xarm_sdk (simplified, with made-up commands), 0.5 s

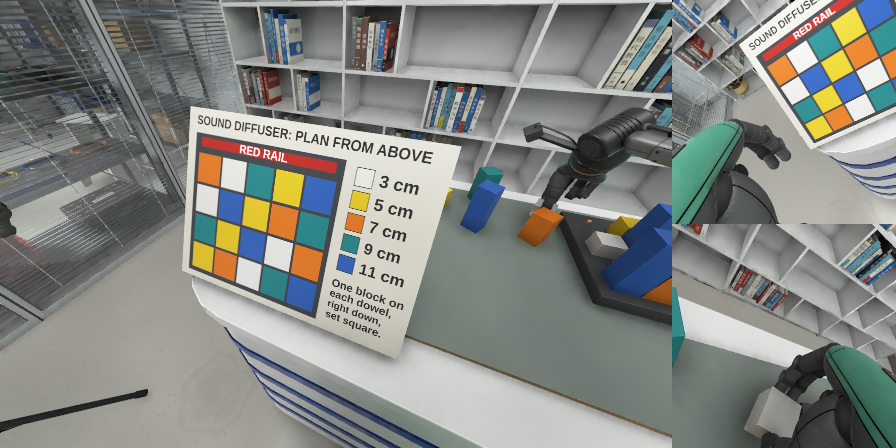R 693 -489 55, -1 0 -100, 72 -70 -1, 34, tips 15 22 124, 23 71 125, 7 71 125, -10 40 63, -21 39 57. L 364 313 253, 0 -1 -100, -98 20 0, 62, tips 15 -8 124, 24 -86 125, 6 -86 125, -10 -40 66, -21 -39 60. Base. Head 0 22. Camera 242 0 392, 75 0 -66, 0 -100 0
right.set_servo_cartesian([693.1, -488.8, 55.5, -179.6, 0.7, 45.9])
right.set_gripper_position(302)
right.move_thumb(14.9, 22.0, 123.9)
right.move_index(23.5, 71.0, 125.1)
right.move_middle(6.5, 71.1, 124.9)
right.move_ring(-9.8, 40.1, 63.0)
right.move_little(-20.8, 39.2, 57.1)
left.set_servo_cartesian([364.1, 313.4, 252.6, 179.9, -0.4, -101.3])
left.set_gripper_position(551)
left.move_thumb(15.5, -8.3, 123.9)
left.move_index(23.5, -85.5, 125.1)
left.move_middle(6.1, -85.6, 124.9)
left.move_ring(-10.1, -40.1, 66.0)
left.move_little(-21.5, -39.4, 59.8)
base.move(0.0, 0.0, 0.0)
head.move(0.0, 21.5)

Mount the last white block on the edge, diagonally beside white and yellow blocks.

right.set_servo_cartesian([659.0, -550.4, 129.8, -179.6, 0.7, 55.4])
right.set_gripper_position(169)
right.move_thumb(16.0, 39.8, 119.5)
right.move_index(22.5, 61.7, 123.2)
right.move_middle(5.8, 61.6, 122.0)
right.move_ring(-9.7, 40.6, 58.1)
right.move_little(-20.6, 39.3, 53.5)
left.set_servo_cartesian([363.9, 313.4, 252.7, 179.9, -0.4, -101.3])
left.move_index(23.5, -85.7, 125.1)
left.move_middle(6.1, -85.7, 125.0)
left.move_ring(-10.2, -40.1, 65.8)
left.move_little(-21.0, -39.4, 59.5)
base.move(0.0, 0.2, 0.0)
